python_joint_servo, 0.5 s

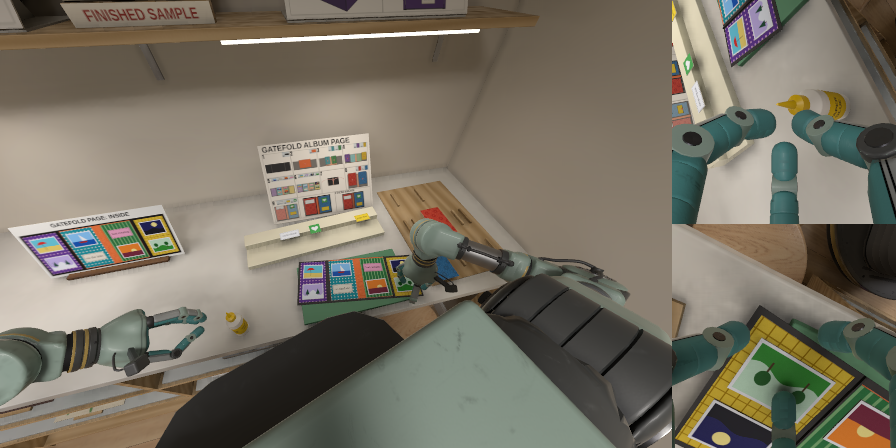R joints -13 59 -8 126 95 -119 3, 245 -395 32, -10 -3 -99, 32 95 -6, 53, tips 0 -33 146, 28 17 147, -33 19 145. L joints 61 68 -84 126 109 -43 31, 373 154 178, 10 -74 -67, -90 21 -37, 14, tips 0 15 147, 13 -7 147, -14 -7 147. Torso joints 492. Base. Head -29 49. Camera 91 -36 685, 58 -32 -75, -48 -88 0
right.servo_j([-0.230, 1.026, -0.148, 2.195, 1.651, -2.074, 0.059])
right.gripper.move(0.053)
right.move_thumb(0.000, -0.033, 0.146)
right.move_index(0.028, 0.017, 0.147)
right.move_middle(-0.033, 0.019, 0.145)
left.servo_j([1.065, 1.189, -1.474, 2.191, 1.900, -0.751, 0.545])
left.gripper.move(0.014)
left.move_thumb(0.000, 0.015, 0.147)
left.move_index(0.013, -0.007, 0.147)
left.move_middle(-0.014, -0.007, 0.147)
torso.move(0.492)
base.move(0.000, 0.000, 0.000)
head.move(-0.498, 0.850)

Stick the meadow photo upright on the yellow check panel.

right.servo_j([-0.239, 1.024, -0.152, 2.188, 1.645, -2.069, 0.054])
right.gripper.move(0.070)
right.move_thumb(0.000, -0.036, 0.146)
right.move_index(0.031, 0.018, 0.147)
right.move_middle(-0.049, 0.029, 0.149)
left.servo_j([1.067, 1.187, -1.474, 2.190, 1.901, -0.753, 0.547])
left.move_index(0.014, -0.007, 0.146)
left.move_middle(-0.014, -0.007, 0.146)
